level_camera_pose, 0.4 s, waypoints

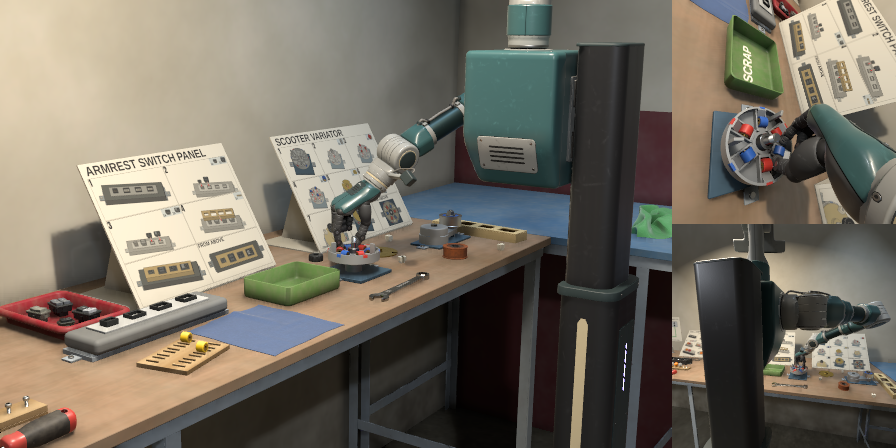R 29 454 1945, -7 99 11, -93 -3 -36, 9, tips 15 30 124, 15 63 125, 6 45 67, -10 42 59, -21 41 53. Base. Camera 515, 0 21 98, 100 0 0
R507613736493599511407497464009t500500500i500500500m500500500r500500500l500500500 B500500500

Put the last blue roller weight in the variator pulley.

R508610736493599511407497464013t501497500i499501500r500500501l501500500
